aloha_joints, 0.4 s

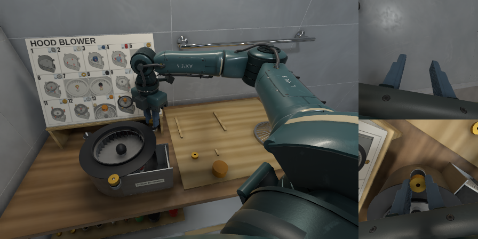R joints 92 51 -92 96 -88 89 -61, 486 -255 947, 0 1 -100, -96 -28 0, 24. L joints -11 30 -89 29 -67 16 -151, -144 375 396, -42 -10 -90, -75 59 29, 41. Torso joints 375. Base. Head -40 40. Camera 95 -54 1313, 59 -49 -64, -64 -77 0
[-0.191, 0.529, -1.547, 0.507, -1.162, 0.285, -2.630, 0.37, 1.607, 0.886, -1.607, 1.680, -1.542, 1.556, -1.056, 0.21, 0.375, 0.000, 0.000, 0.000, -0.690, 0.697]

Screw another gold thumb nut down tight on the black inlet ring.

[-0.191, 0.529, -1.547, 0.507, -1.162, 0.285, -2.630, 0.37, 1.589, 0.886, -1.613, 1.680, -1.555, 1.537, -1.056, 0.13, 0.375, 0.000, 0.000, 0.000, -0.689, 0.696]
